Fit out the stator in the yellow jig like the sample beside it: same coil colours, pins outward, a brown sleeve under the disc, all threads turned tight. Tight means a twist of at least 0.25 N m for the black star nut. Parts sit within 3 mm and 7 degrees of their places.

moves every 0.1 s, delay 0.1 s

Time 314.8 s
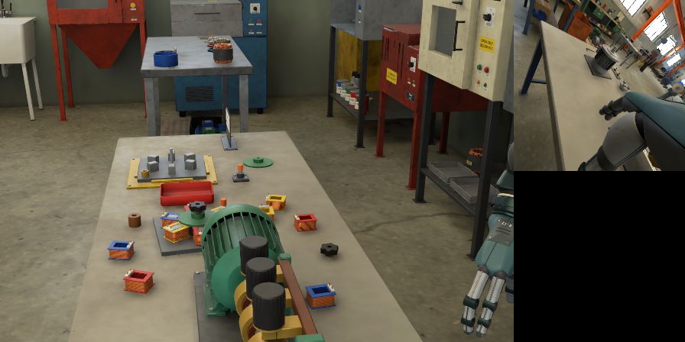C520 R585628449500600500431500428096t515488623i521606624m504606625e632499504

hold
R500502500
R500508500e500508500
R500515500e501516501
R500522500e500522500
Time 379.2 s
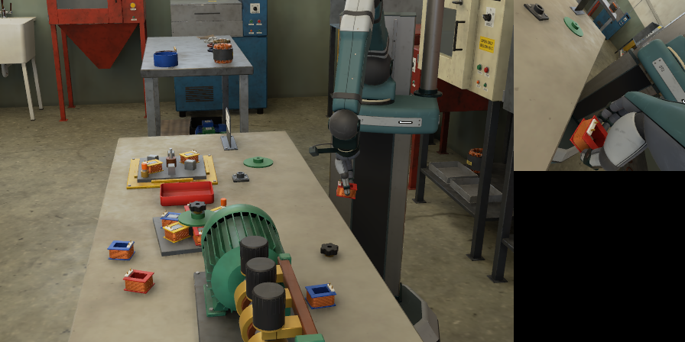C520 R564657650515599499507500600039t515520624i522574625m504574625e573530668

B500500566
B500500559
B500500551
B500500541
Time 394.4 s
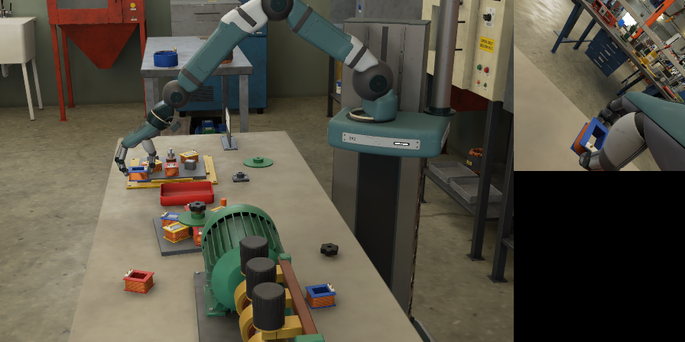C520 R417645664499600503401499490047t515516624i522577625m504577626e512533675

R522496567498515500500
R525497566498515500500
R529498565499515500500
R532500563499515500500
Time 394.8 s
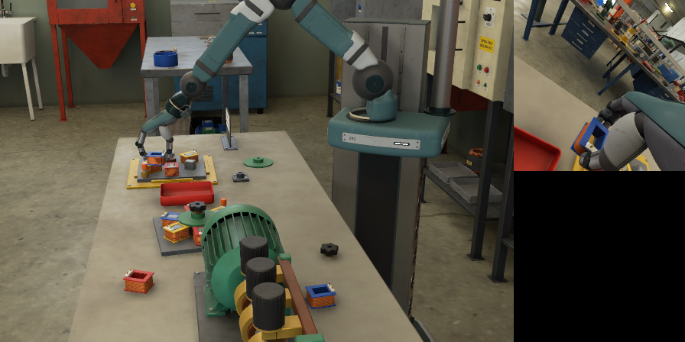C520 R427644691499600500401499512047t515516624i522577625m504577626e518527686

R534503560498515499500
R534506554498514499500
R528512542499511500500
R519518528500507500500
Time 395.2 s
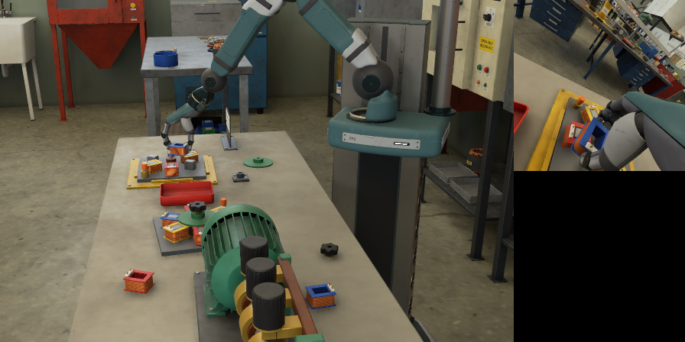C520 R441646715499600497406500533047t514516624i522577625m504577626e523525695

R511517515500504500500
R504509506
Rt502517497i499491499
hold
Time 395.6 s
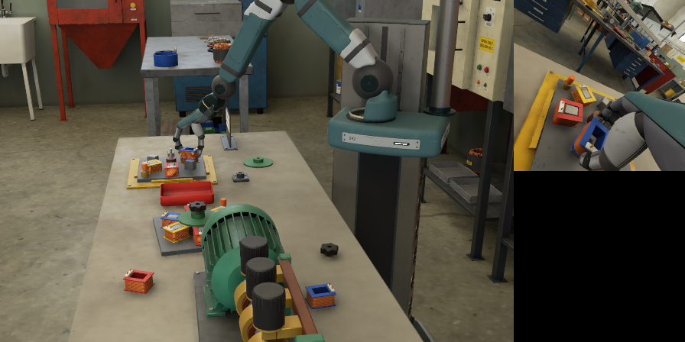C520 R445652720498600497407500538047t514516624i522577625m504577626e521527697

R500499501
hold
R500500500
R499505500501498500500
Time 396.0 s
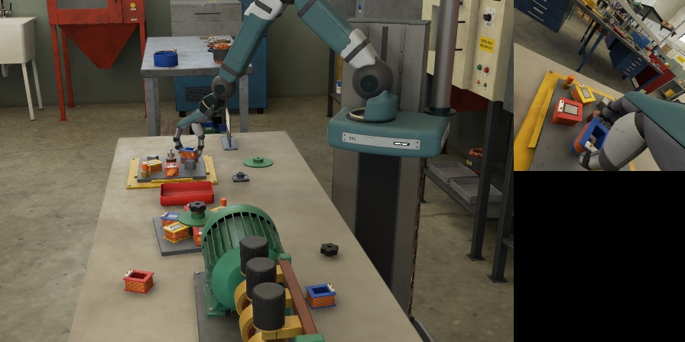C520 R445651720499600497407500538047t516516624i521578625m504577626e521527698

R498510500502497500500
R499515500
R500516499
R500515500
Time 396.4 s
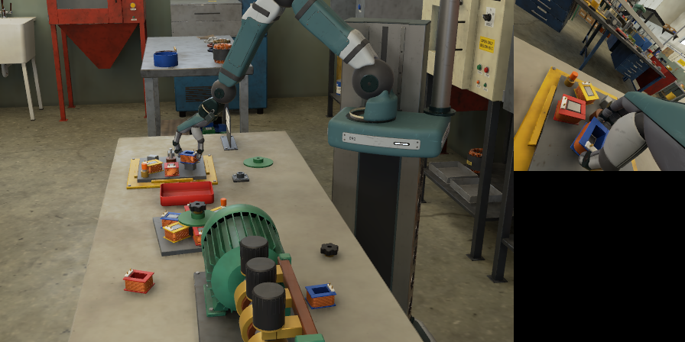C520 R444657720499600499406499535047t516516624i521578625m504577626e518531699

R500513500
R501508500t500516497m501492498
hold
hold
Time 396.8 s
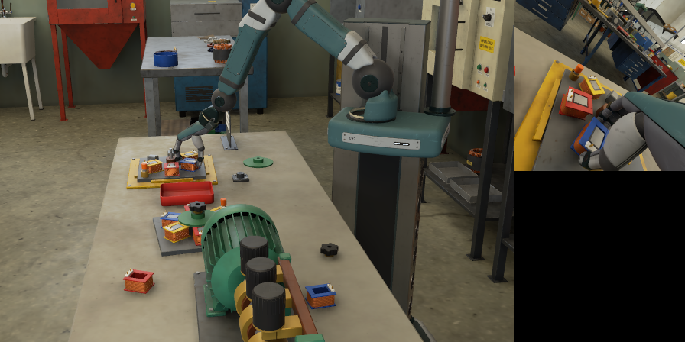C520 R444661720499600499406499535047t515516624i521578625m504577625e516533699

R500500500t500508499i500495500m500496499
Rt501500500i500501500m499500500
Rt500498500i500502500m500502500
Rt500496500i500504500m500504500
Rt500494500i500507500m500508500
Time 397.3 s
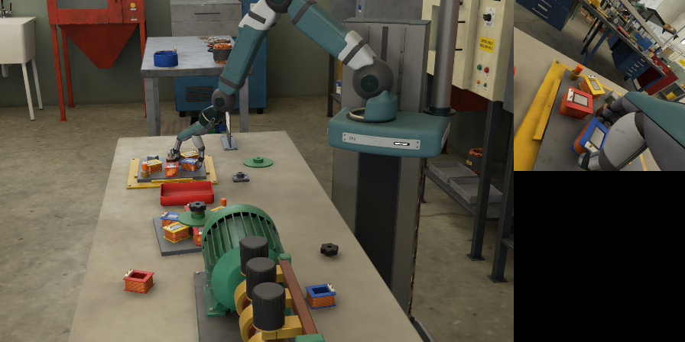C520 R444661720499600499406499535051t516513624i521579625m504579626e516533699

Ri500505500
Rt500497500
R499500500
Rm501505500
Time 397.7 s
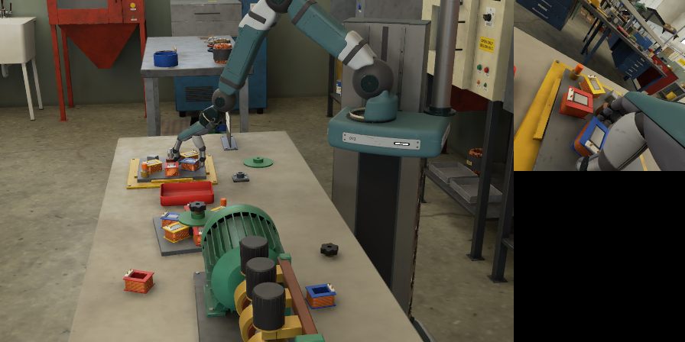C520 R445661720499600499407499536061t515508624i521585625m504583626e516533699

hold
R499492499
R498478499m501505499
R494469492501497500500t500501500
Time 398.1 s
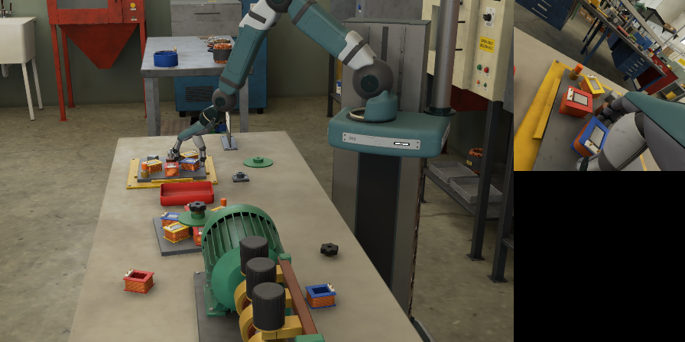C520 R444659720499600498407499536063t515508624i521585625m504586625e518530699

R486469480502492499500m500499500
R476476465503487499500
R469484452504484500500m499498500
R467489443505481501500
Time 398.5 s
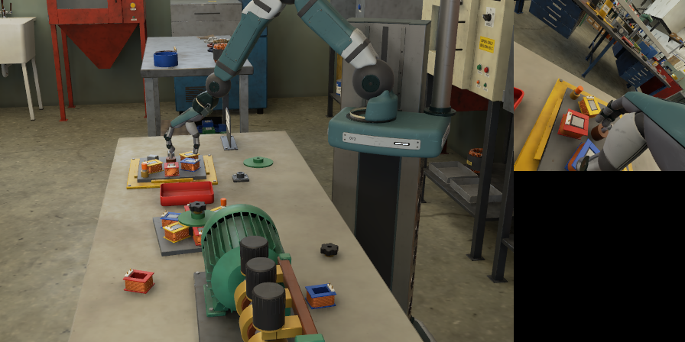C520 R437647710499600502403499522062t515508624i521585625m505587625e520527691

R468493437505480501500m500499500
R471495434505481501500
R474496432505481501500
R478497430505481502500
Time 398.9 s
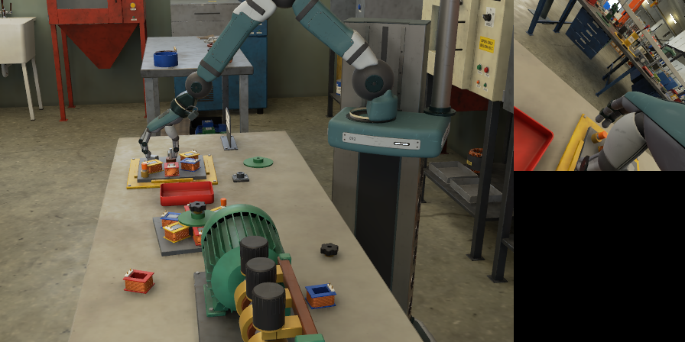C520 R424644684497599509400497493062t515508624i521585625m504585625e515530680

R481498429505481502500
R484499428505481502500
R488500428504482502500
R492500428504483502500
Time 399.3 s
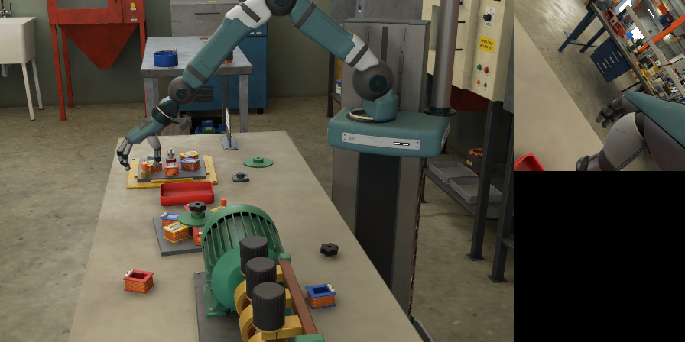C520 R416643655491598516406497465062t515508624i521585625m504585625e512534668

R495501427504482503500
R499502427504482503500
R502503428504483503500
R505503428503484503500
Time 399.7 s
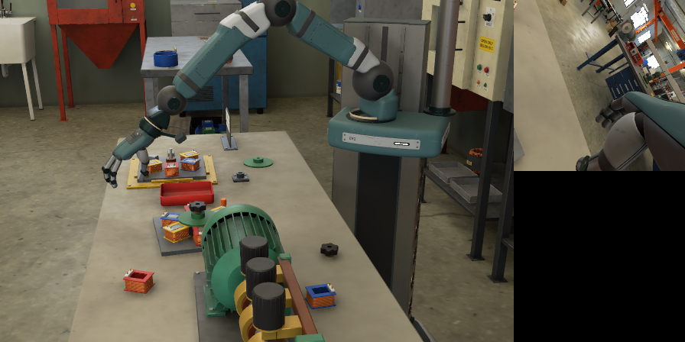C520 R414644625483597519419497442062t515508624i521585625m504585625e511540655

R508504428503484503500
R511505429503483503500
R514506430503484503500
R517506430503484504500
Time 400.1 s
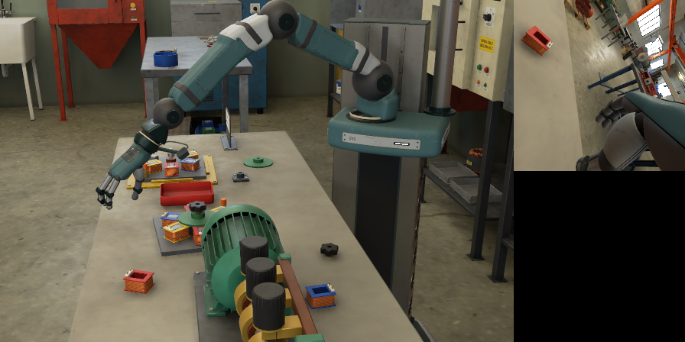C520 R417646595474595519436498424062t515508624i521585625m504585625e512547642

R520507431503484504500
R523508433503484504500
R525508436502485504500
R526510441502487503500
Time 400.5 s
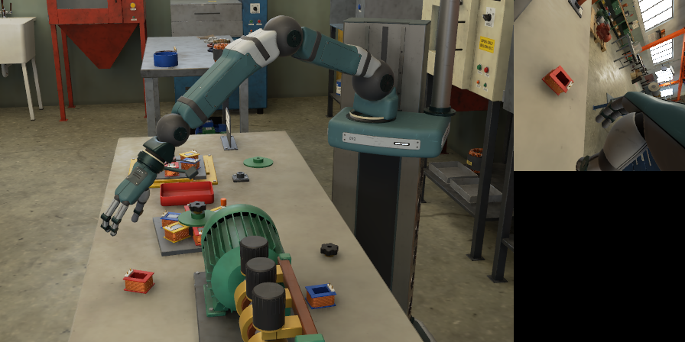C520 R425649566465592516456499410062t515508624i521585625m504585625e515556629

R525512448502488503500
R520516459501490503500
R515520472500494502500
R509518485500497501500
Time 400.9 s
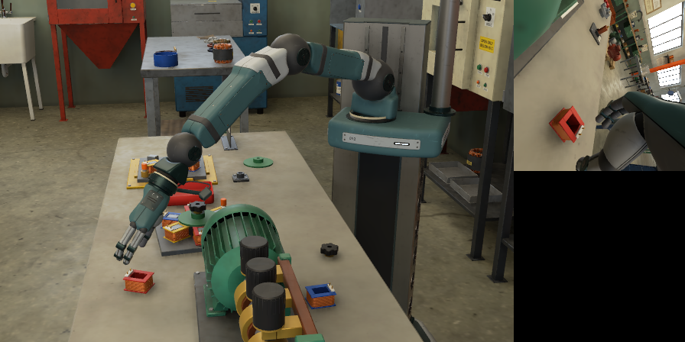C520 R434655546459590513471500404062t515508624i521585625m504585625e518565621

R504509494
hold
hold
hold
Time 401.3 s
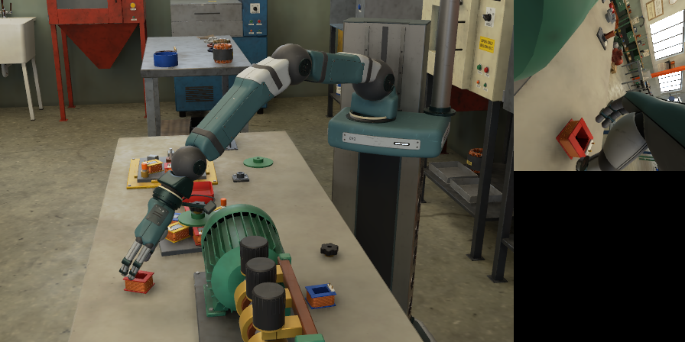C520 R436658544458590512472500404062t515508624i521585625m504585625e518567620

R500508500
R500516500
R499519500
R500517500
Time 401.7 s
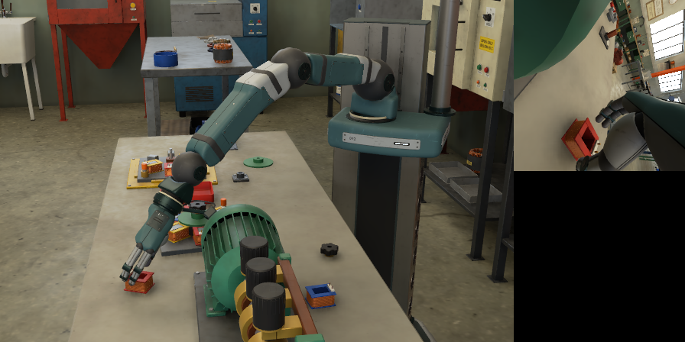C520 R435664544458590512472500404062t515508624i521585625m504585625e517571620

R500510500
hold
hold
hold
Rt500512500i500488500m500488500
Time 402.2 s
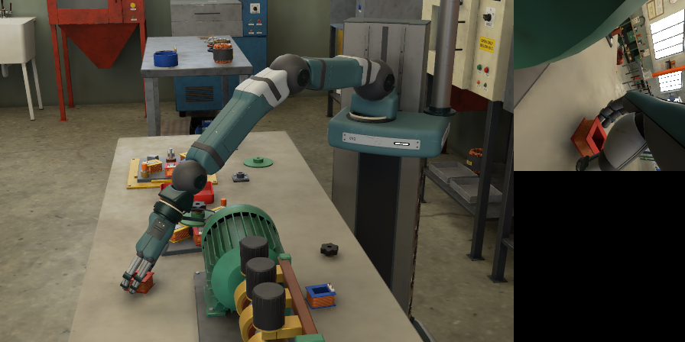C520 R435666544458590512472500404062t515508624i521585625m504585625e517573619

hold
Rt500511500i500488500m500488500
Rt500501500i500499500m499500500
Rt500506499i500497499m500500499
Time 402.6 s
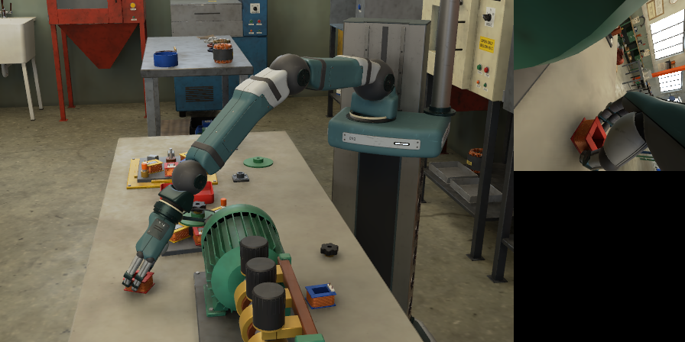C520 R435666544458590512472500404042t515517625i521574626m504574625e517573619

Rt501513498i500494499m500499499
R499491503t501514497i500492498m500497499
R496476506500501500500t501515497i499489498m500494499
R487468519500503500500i499488498m500493499
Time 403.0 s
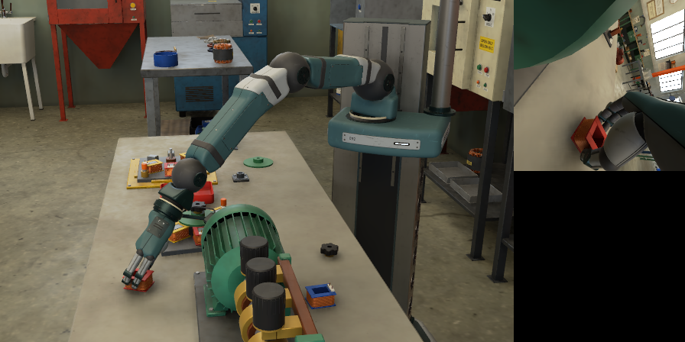C520 R435662545458590512472500404039t516520624i521574625m504575625e517570620

R475472538500507500500
R467480552500509500500
R466486559500510500500t500515497m500495499
R468488562500510500500
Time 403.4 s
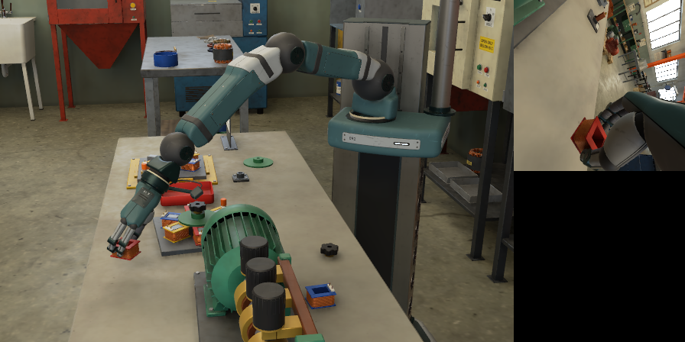C520 R423653565460590517460499408039t516519624i521573625m504574625e513560629

R470490563500510500500
R471492565501510500500
R474493566501510500500
R477492566500511500500
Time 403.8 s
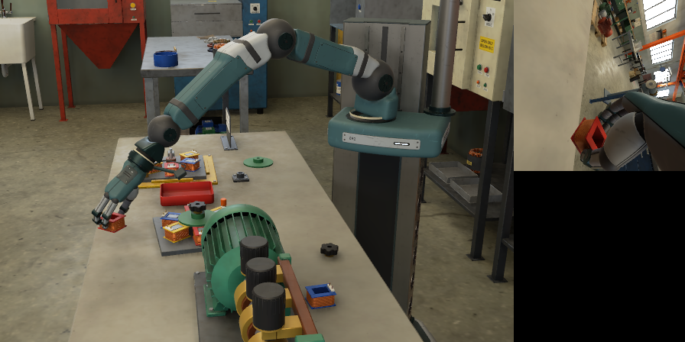C520 R411649592463590523447500415039t515520624i521573625m504574625e509553641

R480493568500511500500
R482494569500511500500
R485495569501511500500
R488494570501511500500
